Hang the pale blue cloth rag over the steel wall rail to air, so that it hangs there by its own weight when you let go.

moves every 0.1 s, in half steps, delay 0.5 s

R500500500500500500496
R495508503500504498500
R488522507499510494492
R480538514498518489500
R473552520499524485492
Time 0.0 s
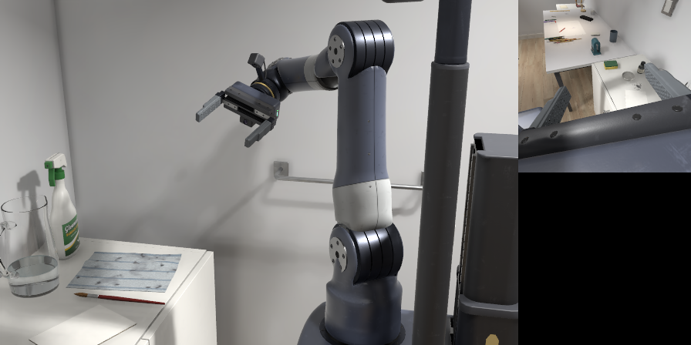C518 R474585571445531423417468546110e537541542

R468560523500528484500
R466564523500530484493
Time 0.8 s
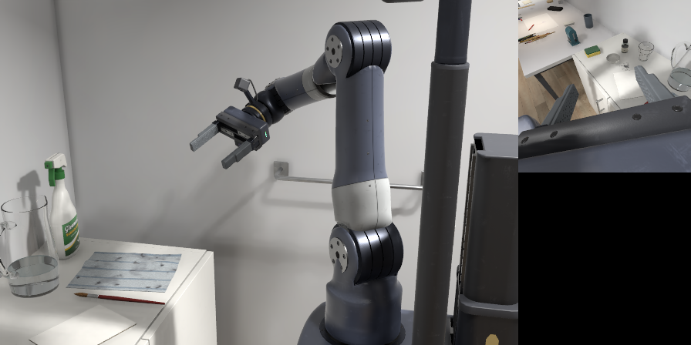C518 R465602577432540439428481567085e536541543

R472564524500532482500
R469566526500530482493
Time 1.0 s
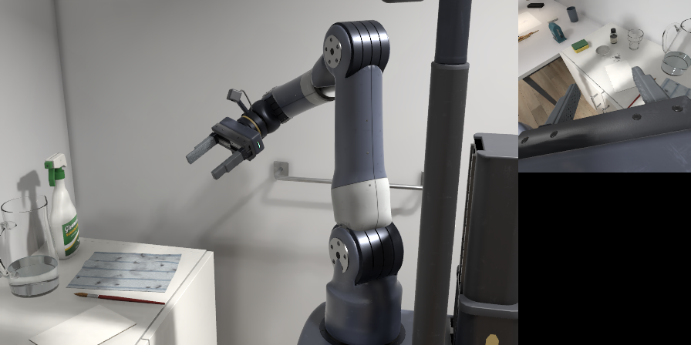C518 R460611580428546449437487577078e534541545

R469566526500530484500
R470564524500532484493
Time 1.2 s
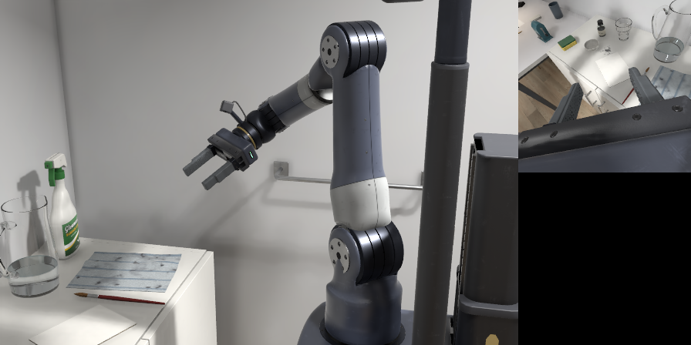C518 R456619583425551458446491584070e533542546

R472564524498532481500
R472566524498530481494
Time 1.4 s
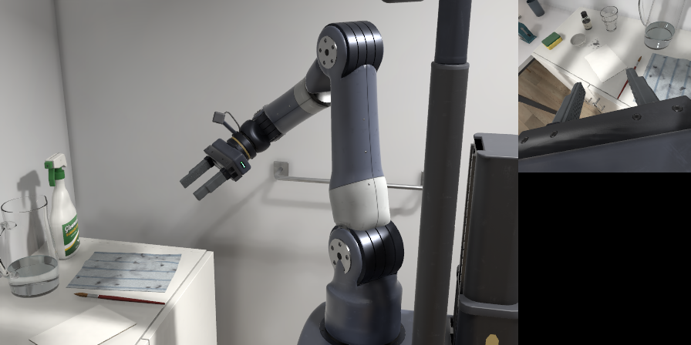C518 R453626586425557467456495590063e532542547

R472568524500530482500
R472570522500530484495
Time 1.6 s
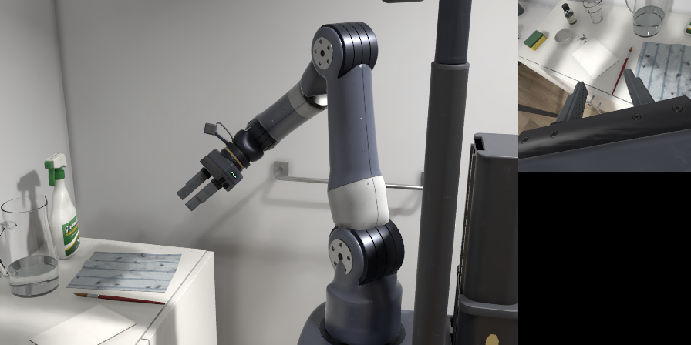C518 R449633589425561475466497594056e529543549

R475570521500530484500
R475574521500532482500
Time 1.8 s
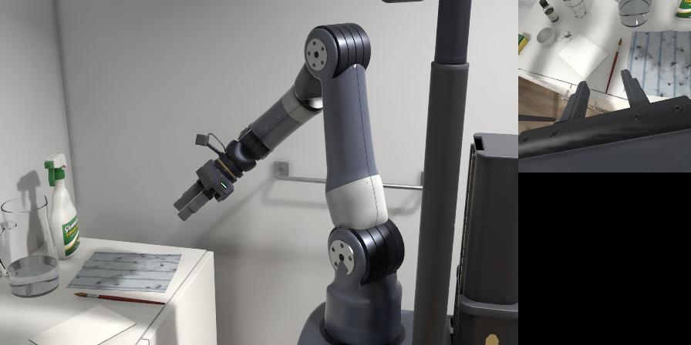C518 R446641591427567483478500597049e526544551

R475574519500530484500
R476574515500528484500
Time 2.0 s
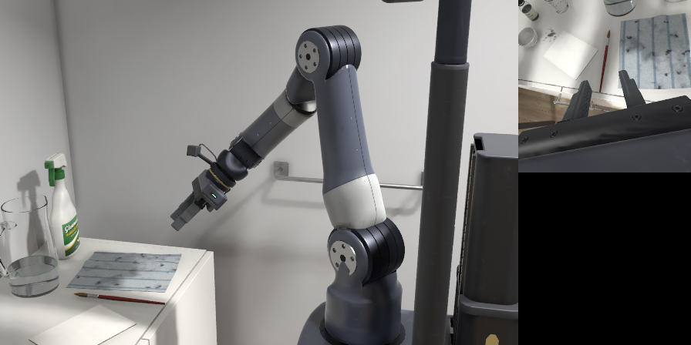C518 R443649594431572491489501599043e521545554

R481564512501524488500
R486544507500516492497
